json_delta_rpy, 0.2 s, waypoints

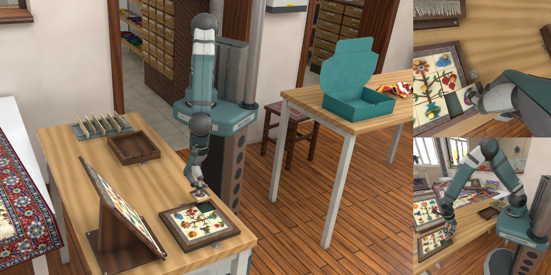R 440 295 65, -5 60 -80, 6 -80 -60, 0, tips 45 51 117, 20 43 118, 5 41 112. Base. Camera 1399 936 864, -74 -49 -46, -58 82 5

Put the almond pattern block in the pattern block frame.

{"arm": {"position": {"x": 1.9, "y": 22.7, "z": -12.1}, "rotation": {"roll": 0.0, "pitch": 0.0, "yaw": -5.0}, "thumb": {"thumb_x": -1.8, "thumb_y": 0.0, "thumb_z": 0.5}, "index": {"index_x": 0.0, "index_y": 0.1, "index_z": 0.3}}}
